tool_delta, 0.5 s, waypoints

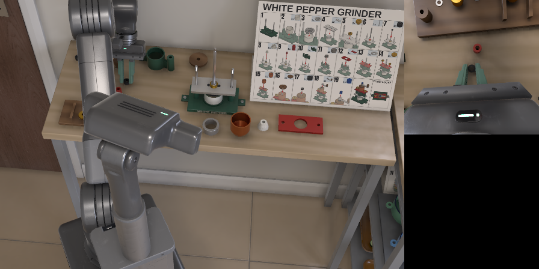R -221 1351 1211, -4 91 -42, -100 0 9, 18. Base. Camera 1372, 1 80 59, 100 -1 0

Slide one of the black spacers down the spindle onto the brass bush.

R579377373500500500483
